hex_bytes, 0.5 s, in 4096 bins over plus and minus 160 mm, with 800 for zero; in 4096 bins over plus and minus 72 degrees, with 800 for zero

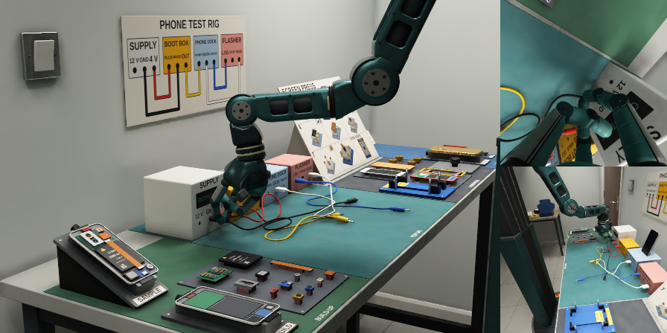R -57 416 1352, -40 88 26, -73 -48 48, 15, tips 0 30 106, 7 4 150, -9 5 152. Base. Camera 454, 0 22 98, 100 1 0

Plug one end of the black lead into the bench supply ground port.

806800808800800800BED8008008009C59108CF6798DC879800800800
